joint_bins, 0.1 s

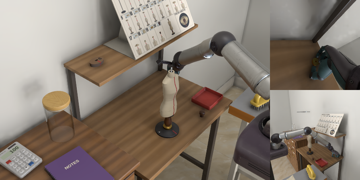R joints 21 80 0 49 -35 18 56, 740 -283 -4, 5 5 -100, 71 -71 0, 22, tips 16 21 106, 17 73 107, 6 43 74, -10 40 66, -21 39 60. Torso joints 665. Base. Camera -146 976 1070, 54 -59 -60, -74 -67 0

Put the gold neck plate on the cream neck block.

128 129 128 127 128 128 128 59 128 128 128 128 128 128 128 128 128 128 128 128 128 128 128 128 128 128 128
